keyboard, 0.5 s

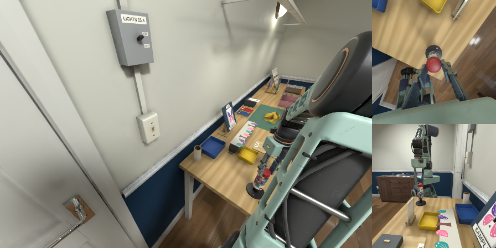R 371 508 379, 0 100 -1, 100 0 9, 42. Base. Camera 687, 0 55 83, 100 0 0

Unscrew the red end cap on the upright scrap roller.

> q56 x10
